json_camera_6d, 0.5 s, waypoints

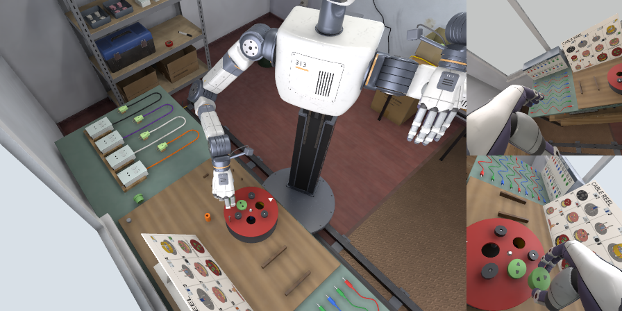R -13 161 1166, 6 58 81, 8 81 -58, 34, tips 15 20 124, 24 69 125, 7 69 125, -10 43 56, -22 42 51. L 462 -87 775, 7 58 81, 46 -74 49, 96, tips 15 12 123, 21 -106 124, 4 -106 125, -13 -107 122, -28 -104 102. Base. Camera 1177, -7 -58 -81
{"right": {"position": [-0.013, 0.161, 1.166], "rotation": [0.995, -0.102, -0.005, 0.080, 0.807, -0.585], "gripper": 0.034, "thumb": [0.015, 0.020, 0.124], "index": [0.024, 0.069, 0.125], "middle": [0.007, 0.069, 0.125], "ring": [-0.010, 0.043, 0.056], "little": [-0.022, 0.042, 0.051]}, "left": {"position": [0.462, -0.087, 0.775], "rotation": [-0.887, -0.337, 0.316, 0.457, -0.740, 0.493], "gripper": 0.096, "thumb": [0.015, 0.012, 0.123], "index": [0.021, -0.106, 0.124], "middle": [0.004, -0.106, 0.125], "ring": [-0.013, -0.107, 0.122], "little": [-0.028, -0.104, 0.102]}, "base": [0.000, 0.000, 0.000]}

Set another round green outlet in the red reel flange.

{"right": {"position": [0.039, 0.158, 1.158], "rotation": [0.770, -0.547, 0.327, 0.634, 0.601, -0.487], "gripper": 0.019, "thumb": [0.016, 0.038, 0.120], "index": [0.022, 0.061, 0.123], "middle": [0.006, 0.060, 0.122], "ring": [-0.010, 0.042, 0.056], "little": [-0.021, 0.042, 0.051]}, "left": {"position": [0.462, -0.087, 0.775], "rotation": [-0.887, -0.337, 0.316, 0.457, -0.740, 0.493], "gripper": 0.096, "thumb": [0.015, 0.012, 0.123], "index": [0.021, -0.106, 0.124], "middle": [0.004, -0.106, 0.125], "ring": [-0.013, -0.107, 0.122], "little": [-0.028, -0.104, 0.102]}, "base": [0.000, 0.000, 0.000]}
